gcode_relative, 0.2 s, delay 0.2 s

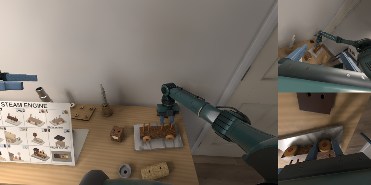R 465 -297 823, -35 8 -93, -21 -98 -1, 42. L 490 199 1212, 3 -96 -27, -91 -14 39, 110. Base. Head -17 41. Camera 109 -25 1432, 72 -22 -66, -29 -96 0

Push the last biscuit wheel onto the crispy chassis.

T1 G91 G1 X0.0 Y0.0 Z0.0 A0.0 B0.0 C0.0 S36.2
